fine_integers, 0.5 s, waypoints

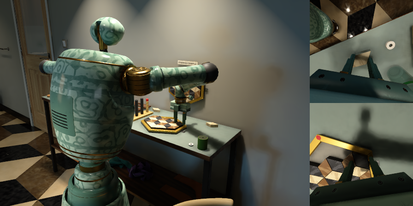R 498 -178 801, 0 0 -100, 2 -100 0, 45. L 371 498 786, 0 0 -100, 57 82 0, 37. Base. Camera -583 -883 1305, 74 61 -29, 64 -77 0
49764,-17752,80089,31399,273,-27,4535,37079,49847,78592,9435,29946,43,3731,0,0,0

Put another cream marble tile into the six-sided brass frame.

52052,-19724,81321,31326,-2147,-56,5635,37575,47911,84493,10053,29730,27,2931,-1,3,1
